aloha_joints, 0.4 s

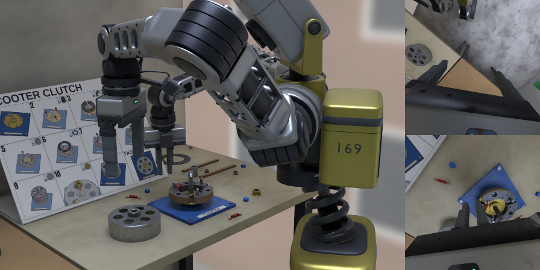R joints 98 54 -109 109 -90 78 113, 421 -241 97, 0 -1 -100, -86 -52 1, 16. L joints -13 129 34 124 -50 82 -133, 319 248 296, 0 0 -100, 0 100 0, 110. Torso joints 434. Base. Camera -76 1138 618, 26 -92 -28, -96 -27 -1
[-0.235, 2.250, 0.593, 2.156, -0.872, 1.425, -2.323, 1.00, 1.718, 0.947, -1.897, 1.898, -1.563, 1.360, 1.964, 0.14, 0.434, 0.000, 0.000, 0.000]

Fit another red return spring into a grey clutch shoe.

[-0.235, 2.250, 0.594, 2.156, -0.871, 1.425, -2.323, 1.00, 1.679, 0.897, -1.884, 1.779, -1.558, 1.340, 1.595, 0.17, 0.434, 0.000, 0.000, 0.000]
